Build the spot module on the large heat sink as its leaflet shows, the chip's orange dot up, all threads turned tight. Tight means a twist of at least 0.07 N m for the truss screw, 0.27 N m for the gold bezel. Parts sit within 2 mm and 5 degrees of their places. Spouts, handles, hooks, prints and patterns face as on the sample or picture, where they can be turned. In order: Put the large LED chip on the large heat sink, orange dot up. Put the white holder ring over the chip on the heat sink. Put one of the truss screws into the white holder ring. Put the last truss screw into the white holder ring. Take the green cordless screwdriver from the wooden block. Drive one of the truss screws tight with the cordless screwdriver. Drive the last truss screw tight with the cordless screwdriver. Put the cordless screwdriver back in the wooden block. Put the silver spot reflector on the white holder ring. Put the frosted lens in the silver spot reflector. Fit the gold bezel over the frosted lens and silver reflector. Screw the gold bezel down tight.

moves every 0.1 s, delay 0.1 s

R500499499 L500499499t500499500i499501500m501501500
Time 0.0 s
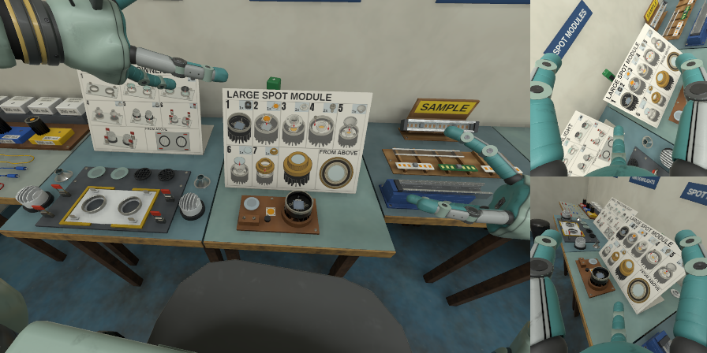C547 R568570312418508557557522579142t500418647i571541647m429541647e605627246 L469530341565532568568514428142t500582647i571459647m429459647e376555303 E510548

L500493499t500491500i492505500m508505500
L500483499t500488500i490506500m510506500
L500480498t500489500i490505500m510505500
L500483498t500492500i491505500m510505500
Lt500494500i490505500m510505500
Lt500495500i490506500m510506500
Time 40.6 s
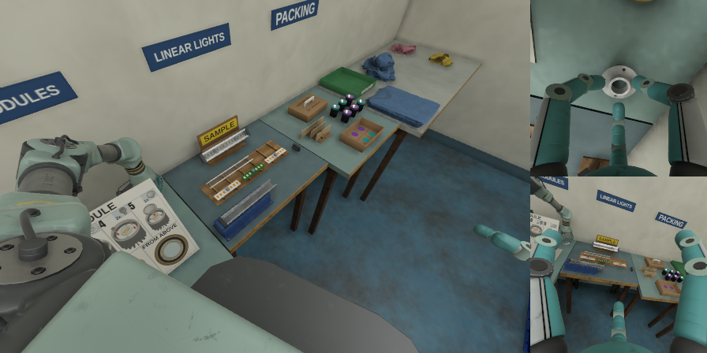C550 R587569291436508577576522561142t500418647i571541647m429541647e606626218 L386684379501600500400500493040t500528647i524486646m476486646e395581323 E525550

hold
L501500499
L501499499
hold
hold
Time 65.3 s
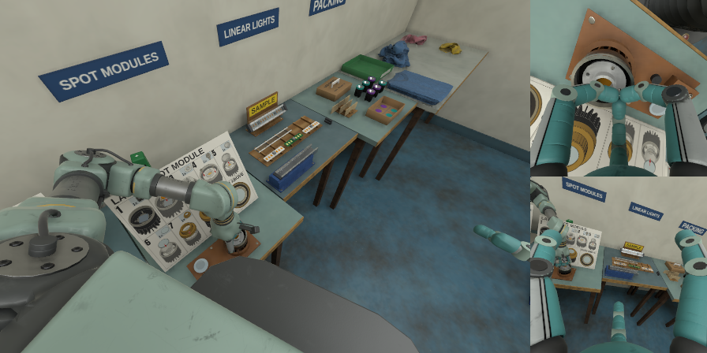C550 R587569291436508577576522561142t500418647i571541647m429541647e605626218 L470673326500600500527500404003t500510632i508496632m492496633e404591326 E525550

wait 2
L499499498
Li497501498m503502498
Lt500499499i499500499m501501499
Lt500501500i501500500m499500500
Lt500503500i502499500m498499500
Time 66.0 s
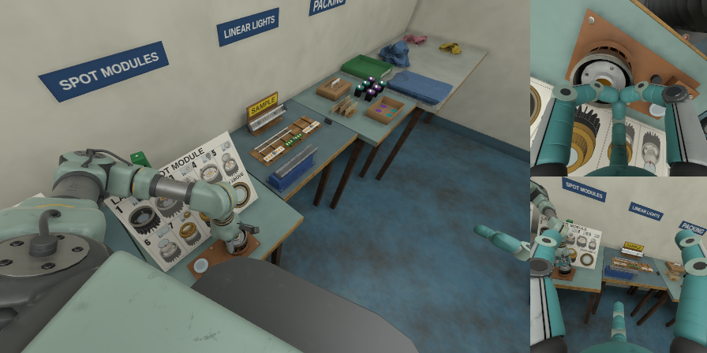C550 R587569291436508577576522561142t500418647i571541647m429541647e605626218 L470673326500600500527500404003t500510632i508496632m492496633e403591326 E525550

Lt500504500i503498500m496498500
Li503498500m497498500
hold
Lm498499500
Lm498499501
hold
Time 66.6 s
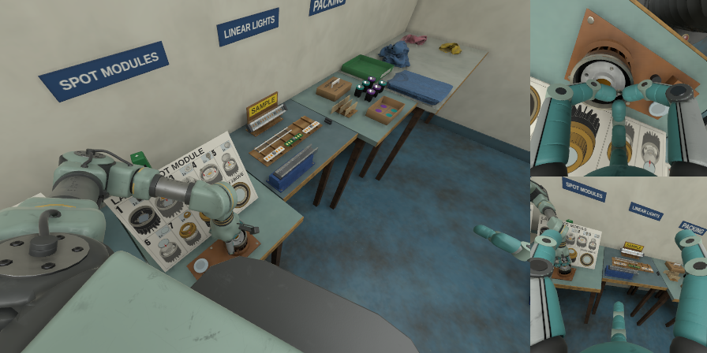C550 R587569291436508577576522561142t500418647i571541647m429541647e605626218 L470673326500600500527500404011t500514632i512494632m489494632e403591326 E525550

Lm499500500
Lm500500501
hold
Lm500500501
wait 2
L500497499m499500501
L499495499t500502500i503498500m496498501
L498491496500503500500
L496489493500506500500m498498499
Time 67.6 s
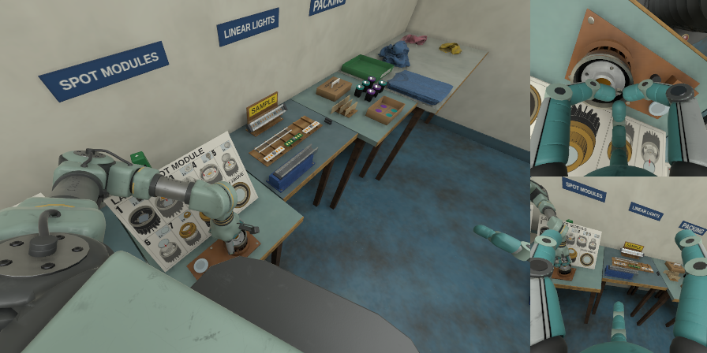C550 R587569291436508577576522561142t500418647i571541647m429541647e605626218 L470672326500600500527500404014t500515632i513493632m487493633e403591326 E525550

L494489488500511500500m500499499
L491490483500516500500
L488492478500521500500
L486493475500524500500
L485494473500525500500
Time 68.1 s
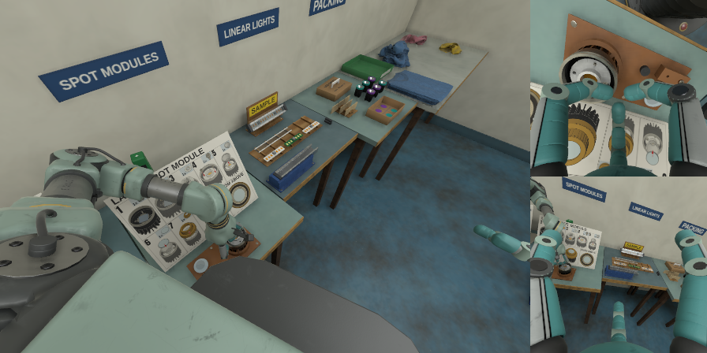C550 R587569291436508577576522561142t500418647i571541647m429541647e605626218 L467669321500600500510500400017t500516632i515492632m486492632e401589325 E525550

L485494473500526500500
L484496473500526500500
L485498474500526500500
L485502474500526500500
L486506474500526500500
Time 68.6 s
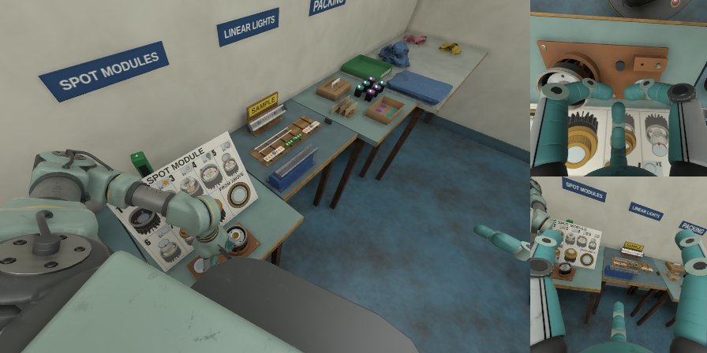C550 R587569291436508577576522561142t500418647i571541647m429541647e605626218 L462668312500600500477500403017t500516632i515492632m486492632e396587322 E525550

L486509474500526500500
L487512475500526500500
L487513476500526500500
L487513477500525500500
L488512479500522500500
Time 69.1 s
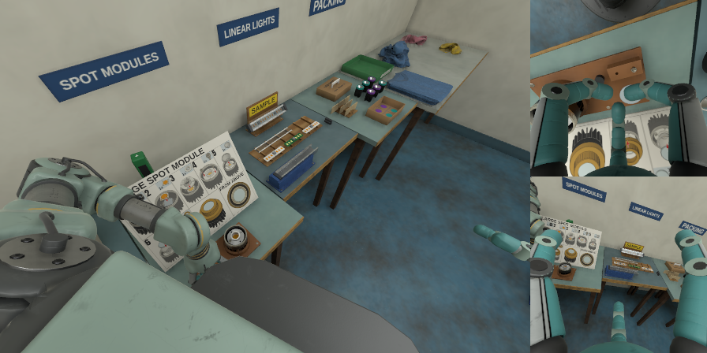C550 R587569291436508577576522561142t500418647i571541647m429541647e606626218 L457672303500600500446500416017t500516632i515492632m486492632e393589318 E525550

L490509482500519500500e498502496
L493506488
L496503493500507500500
hold
hold
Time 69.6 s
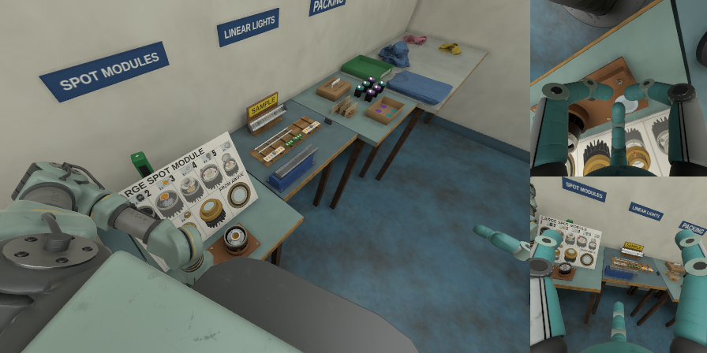C550 R587570291436508577576522561142t500418647i571541647m429541647e605626218 L454675298500600500430500428017t500516632i515492632m486492632e392590316 E525550

L500499499
hold
L500500499
L500505499
L500512499
L500519499
L500521499
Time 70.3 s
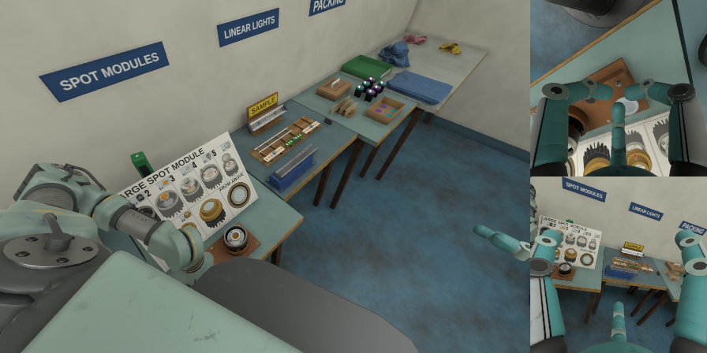C550 R587570291436508577576522561142t500418647i571541647m429541647e605626218 L454677298500600500430500429017t500516632i515492632m486492632e392591316 E525550

L500519499
L500513499
L499508499
hold
hold
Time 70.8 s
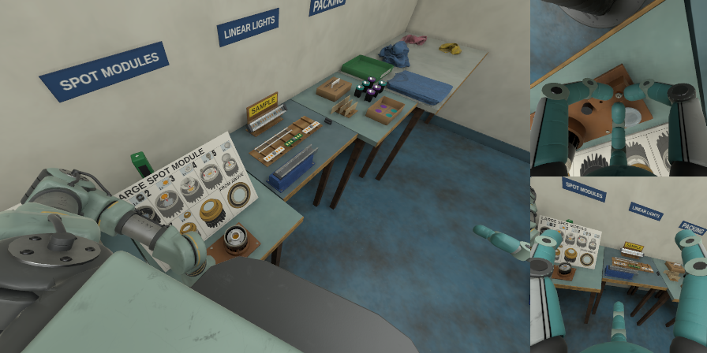C550 R587570291436508577576522561142t500418647i571541647m429541647e605626218 L454684297500600500430500429017t500516632i515492632m486492632e393594315 E525550

Lt500496500i496501500m503502500
Lt500495500i496502500m504503500
Li496502500
Lt500496500i496502500m504503500
Lt500496500i496502500m504502500
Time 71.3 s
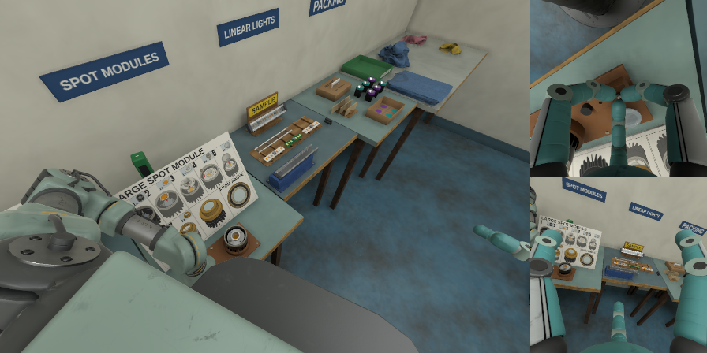C550 R587570291436508577576522561142t500418647i571541647m429541647e605626218 L454684297500600500430500429008t500511632i511494632m489494633e393594315 E525550

Lt500496500i496502500m504502500
Lt500501500i499500500m501500500
Lt500499498i497502497m503502497
Lt500498498i496503496m505503496
hold
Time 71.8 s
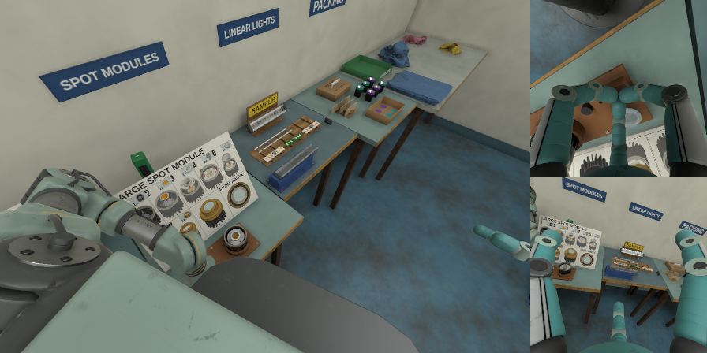C550 R587570291436508577576522561142t500418647i571541647m429541647e605626218 L454684298500600500430500429004t500510632i508495632m492495632e393594315 E525550

hold
L500497499
L500495499t500497498
L500492499
L500489500
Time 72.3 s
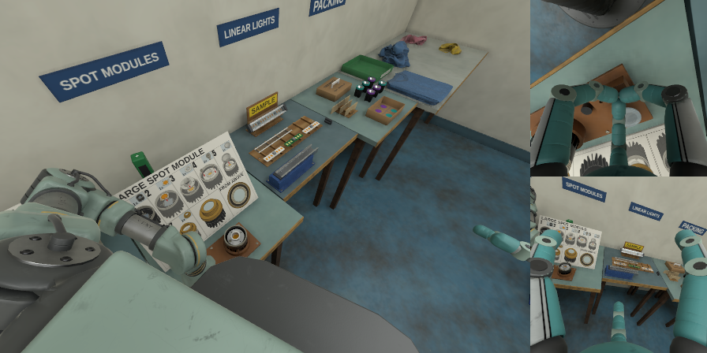C550 R587570291436508577576522561142t500418647i571541647m429541647e605626218 L454683297500600500430500429003t500510632i509495632m492496632e393594315 E525550

L498485501
L497480502
L493475505
L490472508
L488473510
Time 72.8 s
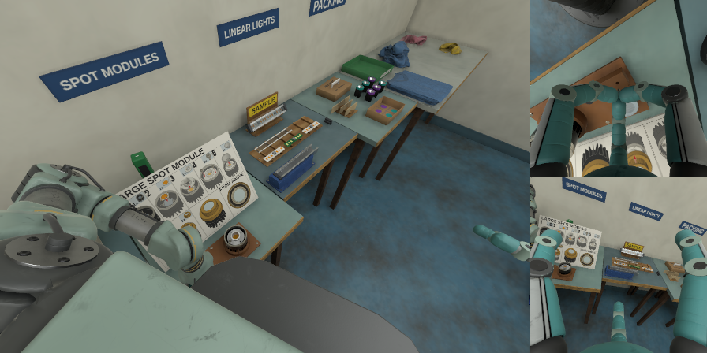C550 R587570291436508577576522561142t500418647i571541647m429541647e605626218 L453677298500600500430500429003t500510632i509495632m492496632e392591316 E525550

L488476511
L491483507
L495490504
hold
hold
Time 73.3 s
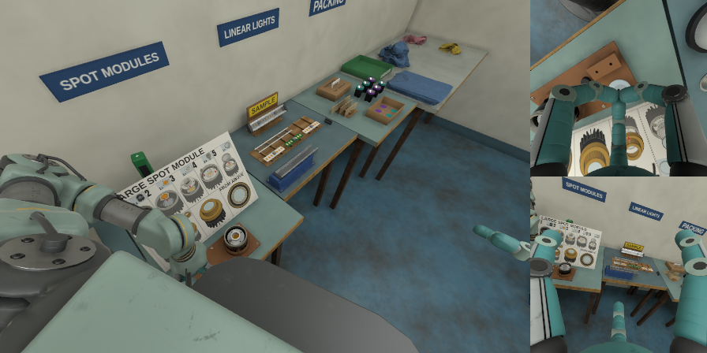C550 R587570291436508577576522561142t500418647i571541647m429541647e605626218 L449670302500600500430500429003t500510632i509495632m492496632e387583315 E525550

hold
L507496509
L516493520t500496498i496502498m503503498
L528490535
L537488546
L545488552e538502534
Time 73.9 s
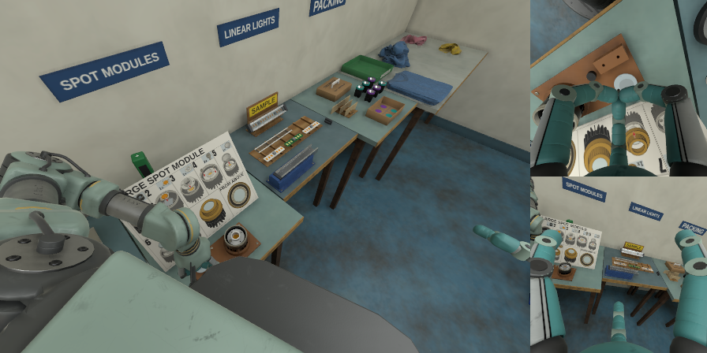C550 R587570291436508577576522561142t500418647i571541647m429541647e606626218 L453669306500600500430500429003t500510632i508495632m492496633e389583317 E525550

L549489555
L551492553
L550495550
L542502541
L532508531
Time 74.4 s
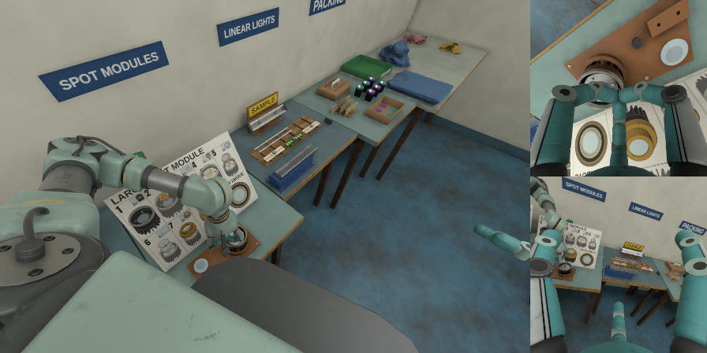C550 R587569291436508577576522561142t500418647i571541647m429541647e605626218 L470666326500600499430499429003t500509632i508495633m491496633e403584329 E525550

L519514518
L509515509
L503512503
hold
hold
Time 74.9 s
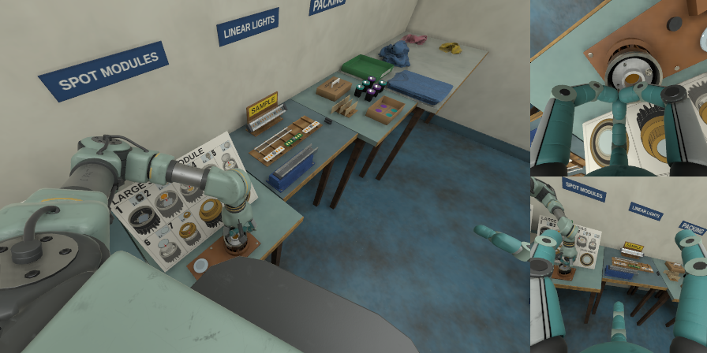C550 R587569291436508577576522561142t500418647i571541647m429541647e605626218 L478670334500600499430499429003t500509632i508495633m491496633e412587333 E525550

hold
hold
hold
L499500499
L499502499
L499503499
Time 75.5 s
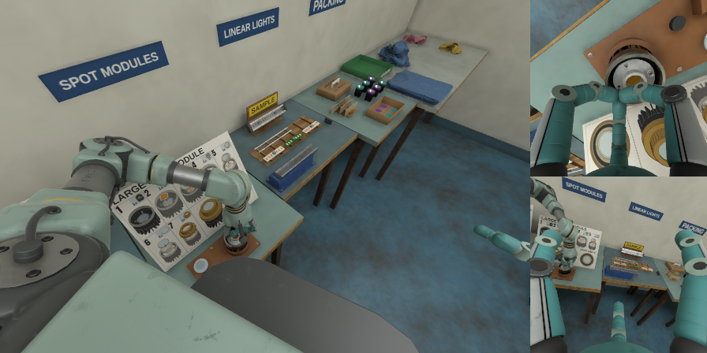C550 R587569291436508577576522561142t500418647i571541647m429541647e605626218 L478671334500600500430500429003t500509632i508495633m491496633e412588333 E525550

L499504499
L500504499
L500504499
hold
hold
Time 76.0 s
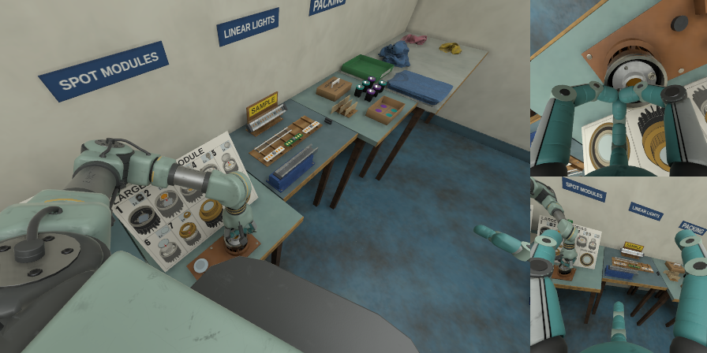C550 R587569291436508577576522561142t500418647i571541647m429541647e605626218 L478673334500600500430500429003t500509632i508495633m491496633e412589332 E525550

Li497503497m505502496
hold
hold
Lt500498499i498502499m502501499
Lt500499500i499500500m500500501
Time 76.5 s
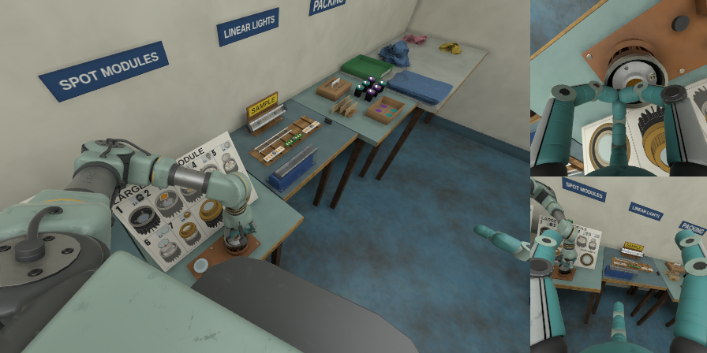C550 R587569291436508577576522561142t500418647i571541647m429541647e605626218 L478673334500600500430500429003t500509632i509495632m491496633e412589332 E525550

Lt500502500i501499500m498499500
Lt500503500i503498500m497499500
Lt500504500i504498501m496498500
Lt500503500i503498501
Li503498501
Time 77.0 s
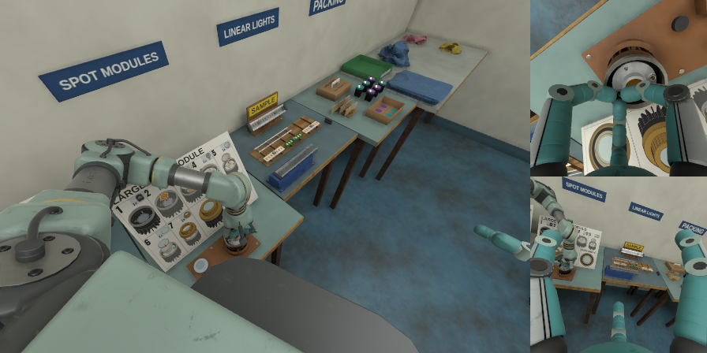C550 R587569291436508577576522561142t500418647i571541647m429541647e605626218 L478673334500600500430500429008t500512633i510494632m489495632e412589332 E525550

hold
Li503499501m498498501
hold
Lm498497501
Li502499501
Lm498497501
Lm498497501
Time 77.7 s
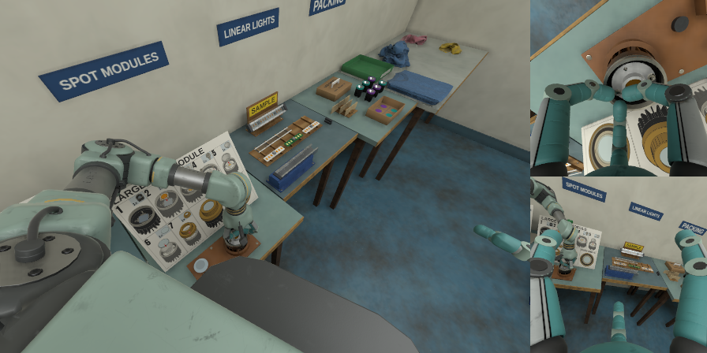C550 R587569291436508577576522561142t500418647i571541647m429541647e605626218 L478673334500600500430500429012t500514632i512493632m487495632e412589332 E525550

Li502499502
L500498500m498496501
L500496500
L500492500i502500502
L499488499m500499501
L499481499i499501500m501502500
L499475499i498501499
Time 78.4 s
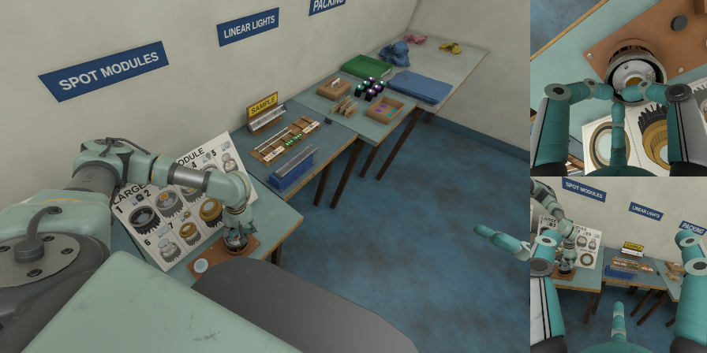C550 R587569291436508577576522561142t500418647i571541647m429541647e605626218 L478672334500600500430500429015t500514632i514492634m486491633e412588332 E525550

L499471499m501501499
L500471499i499500499
L500476499
L500484499m501500500
hold
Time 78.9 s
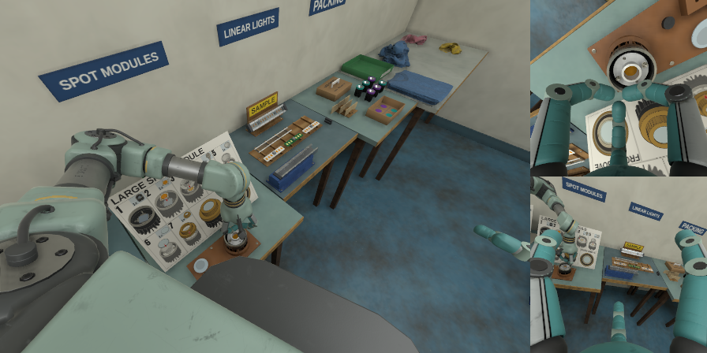C550 R587569291436508577576522561142t500418647i571541647m429541647e605626218 L478662334500600500430500429012t500514632i512493633m487493632e411583334 E525550

hold
hold
hold
Lt500501500
Lt500508507i507496507m493496507
Lt500525515i525485516m475486516
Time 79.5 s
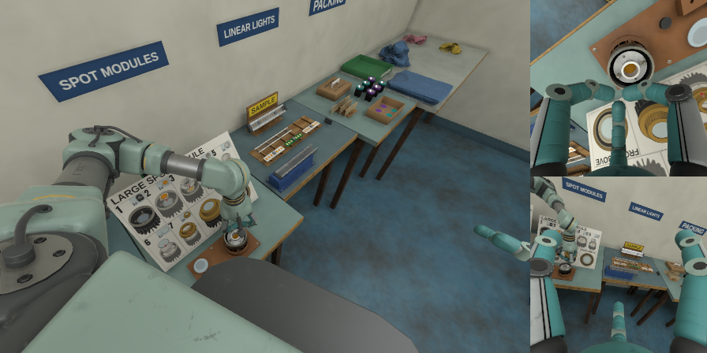C550 R587569291436508577576522561142t500418647i571541647m429541647e605626218 L478661334500600500430500429013t500514633i512493633m488493633e410582334 E525550

Lt500548516i544474516m456474516
Lt500556508i546473508m454473508
Li537479499m463478499
Lt500523496
hold
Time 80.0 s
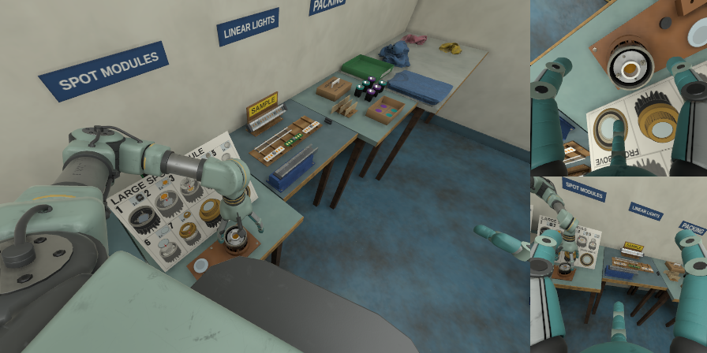C550 R587569291436508577576522561142t500418647i571541647m429541647e605626218 L478661334500600500430500429136t500576649i565462649m435462649e410582334 E525550

hold
L493490503502500500500t500498500i499501499m501501499
L486480508504499500500t500483500i491505500m509505500
L475466515507498500500t500486500i491505500m509506500
L467455520509498501500t500490499i491505499m509506499
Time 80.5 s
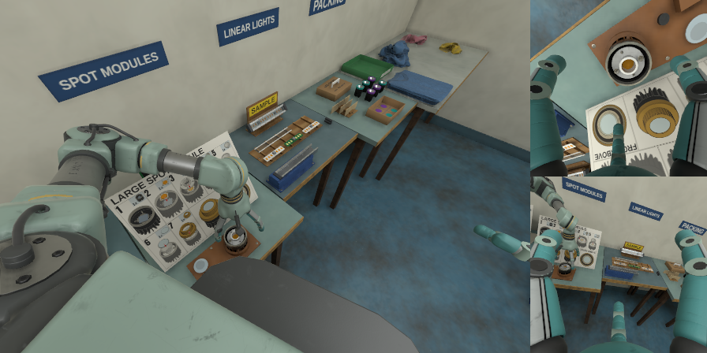C550 R587569291436508577576522561142t500418647i571541647m429541647e605626218 L476658336500600502430501428132t500571648i565463647m435462647e409581334 E525550

L462448524511497501500t500496499i491505499m508505499
L459444525512497501500t500497500i491505500m509505500
L458443526512497501500t500496500i490506500m510506500
L458442526512497501500t500495500i490506500m510506500
L458442526511497501500t500493500i490506500m510506500
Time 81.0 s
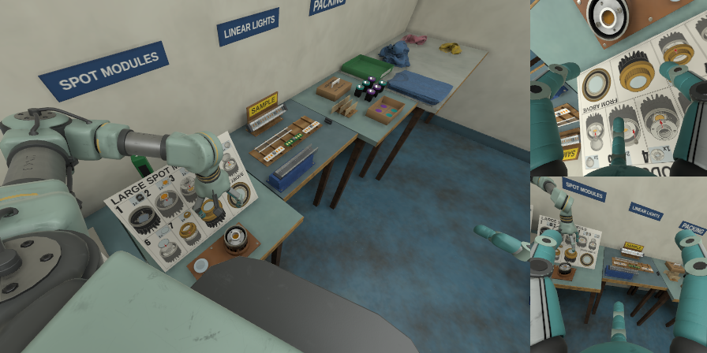C550 R587569291436508577576522561142t500418647i571541647m429541647e606626218 L462639345499599516433511427104t500563647i551471647m449471647e396568329 E525550

L458443526511497501500t500492500i490506500m510506500
L457444527511497501500t500492500i490506500m510506500
L455448527510497500500t500492500i495503500m505503500
L451456528506497500500t500492500i496502500m504502500
L446465530502497499500t500491500i497502500m504502500
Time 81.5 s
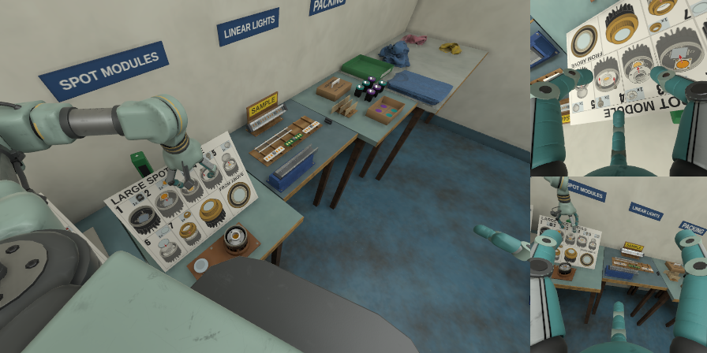C550 R587569291436508577576522561142t500418647i571541647m429541647e606626218 L446619356497596529435520427077t500551647i538478647m461478647e382558317 E525550

L441477531496497499500t500499500m503502500
L436486533492497499500t500496499i491505498m508505498
L434492533489497498500t500498500i499500500m501500500
L432495534488497498500t500495499i496502499m504502499
L432498533488497498500t500497501i503498501m497498501
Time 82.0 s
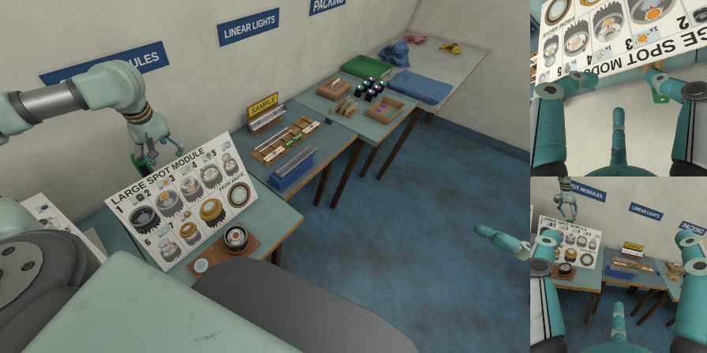C550 R587569291436508577576522561142t500418647i571541647m429541647e606626218 L424612368498597522439516423064t500544646i533481646m467481646e375554307 E525550

L432500532488497499500t500497500
L433505531488497499500
L435509529489497499500
L442511525490497499500
L452510519492498499500
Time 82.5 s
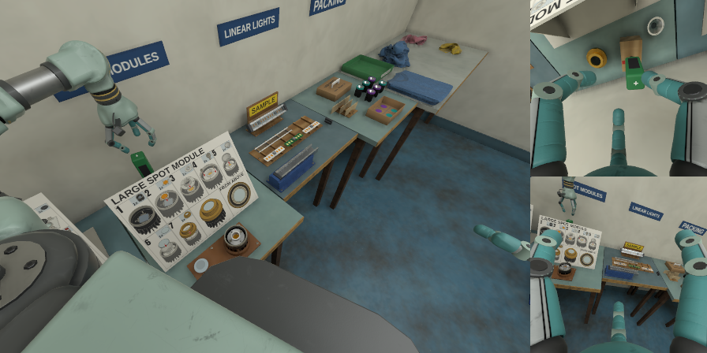C550 R587569291436508577576522561142t500418647i571541647m429541647e606626218 L399613380500600506442505419065t500541646i535480647m465480647e376554308 E525550

L468507512
hold
hold
hold
hold
